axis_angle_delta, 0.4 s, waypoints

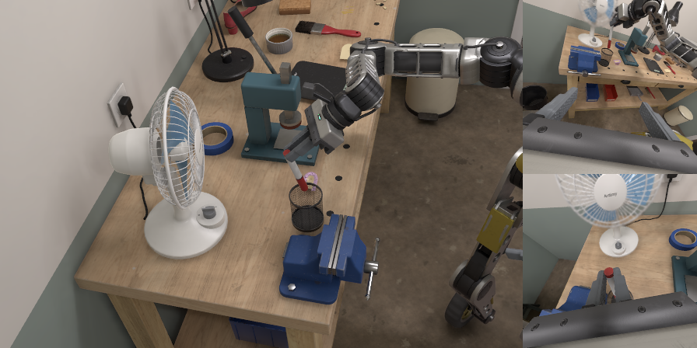R 542 -387 240, 64 -42 -65, -55 -83 0, 14. L 379 72 240, 19 -87 -45, -95 -27 13, 110. Camera 1112 341 1147, -38 -58 -72, -76 64 -11

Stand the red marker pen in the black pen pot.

right position: 0.0 -0.1 -5.5; rotation: -0.62 0.20 0.76 0.3; gripper: 0.9
left position: 0.0 0.0 0.0
